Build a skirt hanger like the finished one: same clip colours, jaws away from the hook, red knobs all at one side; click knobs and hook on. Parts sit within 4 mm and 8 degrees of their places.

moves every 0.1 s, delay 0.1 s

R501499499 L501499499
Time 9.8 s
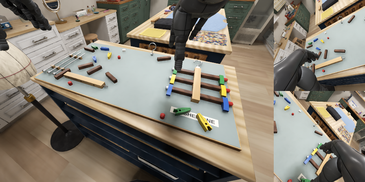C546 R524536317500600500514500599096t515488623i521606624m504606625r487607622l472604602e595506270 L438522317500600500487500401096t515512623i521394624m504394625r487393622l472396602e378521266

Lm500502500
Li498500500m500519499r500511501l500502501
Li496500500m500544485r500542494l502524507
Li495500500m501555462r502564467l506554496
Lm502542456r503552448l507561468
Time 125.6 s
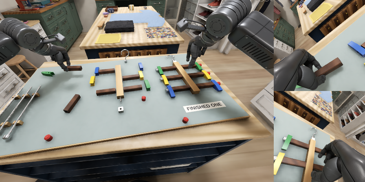C546 R557570360500600500514500599024t515519624i515575625m506543575r490540566l479539559e605549282 L414580370500600500508500400006t515467624i515437625m506455563r490458556l478459551e376547276

L571498511500498500500e533491537
L570498511501498500500e537492537
L570500510501498500500e541491536
L570500510500498500500
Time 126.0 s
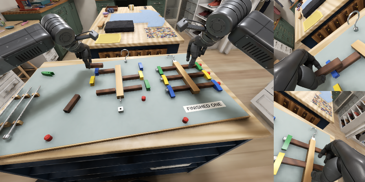C546 R557570360500600500514500599024t515519624i515575625m506543575r490540566l479539559e605549282 L441580375499600500511500401006t515467624i515437625m506455563r490458556l478459551e388543290

L568501510500498500500
L565503509500498500500
L557503508501498500500
L549504507501498500500e541498518
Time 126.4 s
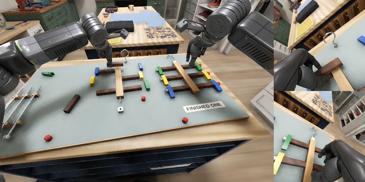C546 R557570360500600500514500599024t515519624i515575625m506543575r490540566l479539559e604549282 L467581379499600500513500401006t515467624i515437625m506455563r490458556l478459551e406541303

R500498498 L537506505e534500514
L526507503500499499500e524501509
L516507501500499499500
hold
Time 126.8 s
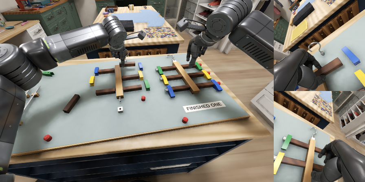C546 R557569360500600500514500599024t515519624i515575625m506543575r490540566l479539559e604549281 L480584381500600500515500401006t515467624i515437625m506455563r490458556l478459551e419541308

hold
L499498500
hold
hold
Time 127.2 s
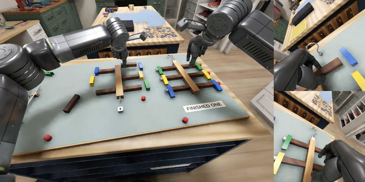C546 R557569360500600500514500599024t515519624i515575625m506543575r490540566l479539559e605549281 L481584381500600500516500401006t515467624i515437625m506455563r490458556l478459551e421541309

hold
hold
L499499499
L498499499
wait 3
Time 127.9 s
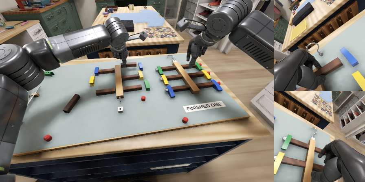C546 R557569360500600500514500599024t515519624i515575625m506543575r490540566l479539559e605549281 L481584382500600500516500401006t515467624i515437625m506455563r490458556l478459551e420541309

L500504498500499500500
L499510498500498500500
L499513498
L499512499
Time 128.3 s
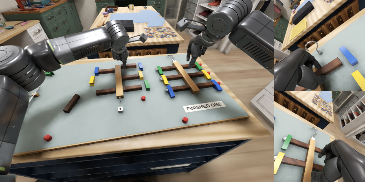C546 R557569360500600500514500599024t515519624i515575625m506543575r490540566l479539559e604549282 L481587381500600500517500401006t515467624i515437625m506455563r490458556l478459551e420542309

L500509499
L500506499
hold
hold
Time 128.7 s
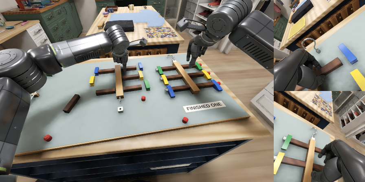C546 R557569360500600500514500599024t515519624i515575625m506543575r490540566l479539559e604549281 L481591381500600500517500402006t515467624i515437625m506455563r490458556l478459551e420544309

hold
Lt501488496i502512496r500499500
L499499499500500499500t500496499i501504499
L499499499500500498500t500501500i500499500r500501500
Lt500501500i500499500r500501500
L500498498501500498500t500502500i500498500
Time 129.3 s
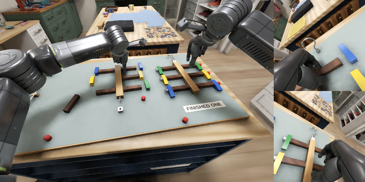C546 R557569360500600500514500599024t515519624i515575625m506543575r490540566l479539559e604549281 L481591381502600500517500402008t515468624i515436625m506455563r490458556l478459551e420544309

L500497498t500502500i500498500
L500492499t500507500i500494500m500500502r500500501l500501501
L500486499t500508500i499494500m500500504r500502503l500501503
L500479499m500500506r500501506l501502506
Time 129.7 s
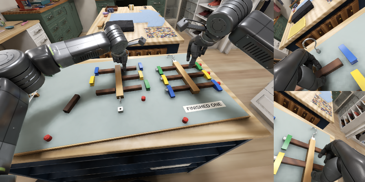C546 R557569360500600500514500599024t515519624i515575625m506543575r490540566l479539559e605549281 L481589381503600501517500402014t515473624i515432625m506455564r491458557l478459551e419544309

L500476499m500500506r500501504
L500477499499500502500r500500503
L500482499499500503500r500500502l500500502e508488500
L501489499i500501500m500500502l500500502
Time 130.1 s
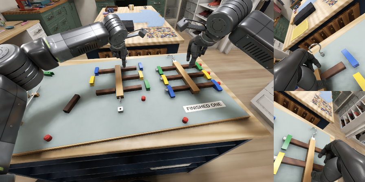C546 R557569360500600500514500599024t515519624i515575625m506543575r490540566l479539559e605549282 L481581381502600500517500402021t515478624i515428625m506455570r491460562l479461556e420541309

L500495499m500500502r499500502
Lm500500502r499500502l500500502
Lm500500502r500500502
Lr500500502
B500498504
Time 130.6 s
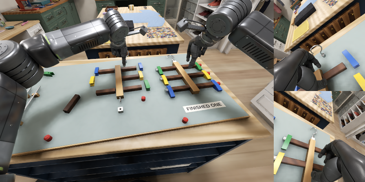C546 R557570360500600500514500599024t515519624i515575625m506543575r490540566l479539559e605549282 L481580381500600500517500402020t515478624i515429625m506456573r490460565l478461559e421539309

Lm500501501 B500494514
B500489530
B501483545
B501477558
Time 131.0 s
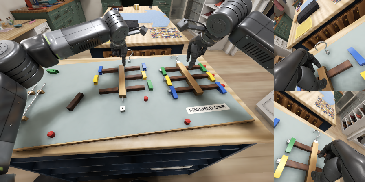C546 R557570360500600500514500599024t515519624i515575625m506543575r490540566l479539559e605549280 L481580381500600500517500402020t515478624i515429625m506457574r490460566l478461559e422539310

B501473567
B502471573
B502471574
B502472573
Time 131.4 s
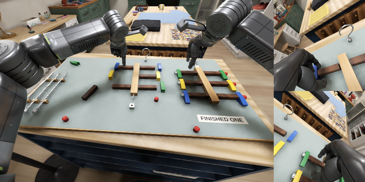C546 R557570360500600500514500599024t515519624i515575625m506543575r490540566l479539559e605549279 L481580381500600500517500402020t515478624i515429625m506457574r490460566l478461559e422539311

B501475566
B501478557
B501482545
B501488531
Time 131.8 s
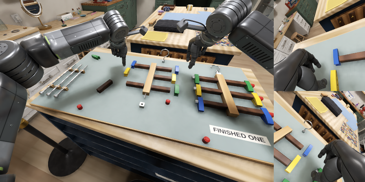C546 R557570360500600500514500599024t515519624i515575625m506543575r490540566l479539559e604549280 L481580381500600500517500402020t515478624i515429625m506457574r490460566l478461559e422539310

L499499499 B500494515
hold
hold
hold
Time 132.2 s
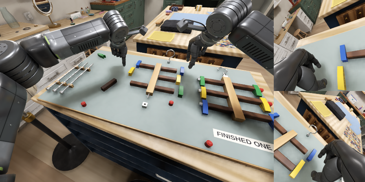C546 R557570360500600500514500599024t515519624i515575625m506543575r490540566l479539559e604549282 L481580381500600500517500402020t515478624i515429625m506457574r490460566l478461559e421539309

hold
hold
L493499504501498498500t500502500i500498500
L484499509501495495500t500507500i500493500
L471498517502490491500t500513500i500487500
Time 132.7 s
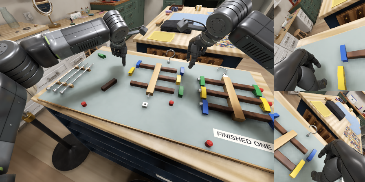C546 R557570360500600500514500599024t515519624i515575625m506543575r490540566l479539559e604549282 L480580382501600500518500402020t515478624i515428625m506457574r490460566l478461559e421539309

L462498522503487487500t500516500i500484500
L453497529506483483500t500518500i500483500
L447497532508480481500t500514500i500487500e474510490
L444497534510477479500
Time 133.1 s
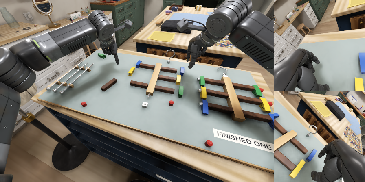C546 R557570360500600500514500599024t515519624i515575625m506543575r490540566l479539559e605549282 L468579390516599506534500406046t515495625i515411626m506457574r490460566l478461559e413543307

L444498533512477479500
L448500530514477481500
L453502528514478483500
L462504523514480485500
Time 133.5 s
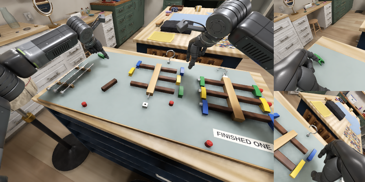C546 R557570360500600500514500599024t515519624i515575625m506543575r490540566l479539559e605549282 L447579405537588528561500420058t515503624i515403625m506457574r490460566l478461559e404548303

L468506518513482488500
L478508512511486491500e494511497
L487509507509490493500e496508498
L495507503505494496500
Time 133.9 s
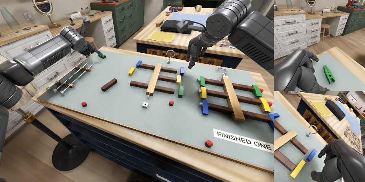C546 R557570360500600500514500599024t515519624i515575625m506543575r490540566l479539559e605549282 L434581414542575551578500437058t515503624i515403625m506457574r490460566l478461559e400553301

hold
hold
hold
hold
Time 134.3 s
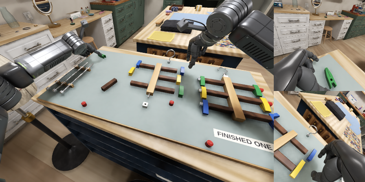C546 R557569360500600500514500599024t515519624i515575625m506543575r490540566l479539559e605549282 L433583415542571557581500441058t515503624i515403625m506457574r490460566l478461559e400554300

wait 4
L506505504501500500500t500495500i500504500
L510512509
L513517513i500504500
L511516513t500496500i500504500
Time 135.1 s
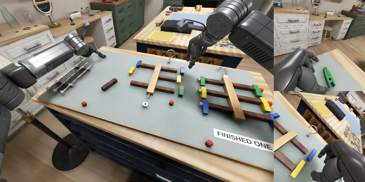C546 R557569360500600500514500599024t515519624i515575625m506543575r490540566l479539559e605549282 L435585417542571557581500441053t515499625i515407626m506457574r490460566l478461559e402556302

L509513511t500496500i500504500
L506508507t500496500i500504500
L503503502t500496500i500504500
L502500500t500496500i500504500
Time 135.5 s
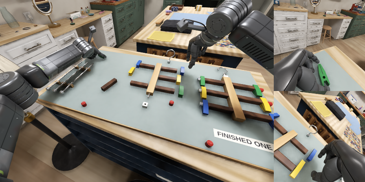C546 R557570360500600500514500599024t515519624i515575625m506543575r490540566l479539559e605549281 L438591421542571557581500441046t515495625i515411626m506457574r490460566l478461559e408558305

Lt500496500i500504500
Lt500496500i500504500
Lt500501500i501500500
Lt501495500i501506500r500500499
Lt501488499i501513499m500500497r500500497l501500497
L500494498t501482499i501517499
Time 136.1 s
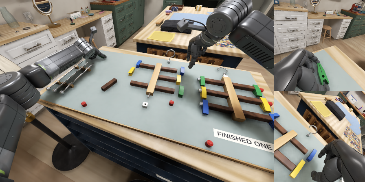C546 R557570360500600500514500599024t515519624i515575625m506543575r490540566l479539559e605549281 L438591422542571557581500441041t515492624i515415626m506457574r490460566l478461559e409558305

L500486498m500500497r500500497
L502479497499501502500t501481498i501518498m500500497r500500497l501499497
L504479495495505504500m500500497
L511482488490510508500m500500497r500500497
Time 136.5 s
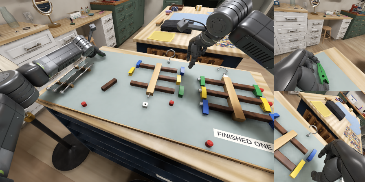C546 R557570360500600500514500599024t515519624i515575625m506543575r490540566l479539559e605549281 L438587421541571557581500441038t515490625i515417626m506457570r490460562l479461556e408557305

L519484479485515513500m500500497r500499497l500500498
L528486469483519518500e506479501
L534489463483522520500i502519498m500500497r500499497l500500498e508478503
L536491460483522521500
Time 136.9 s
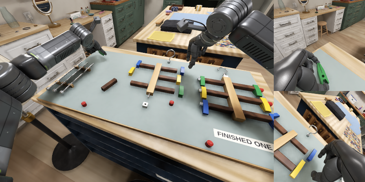C546 R557570360500600500514500599024t515519624i515575625m506543575r490540566l479539559e605549281 L444582414537585536569501428038t515490624i515417625m506457566r490459559l479460553e410550306

L538494459484522523500
L538495458486522524500m500499498r499499499l500499499
L539496457489522525500
L539497456491522525500e517485504
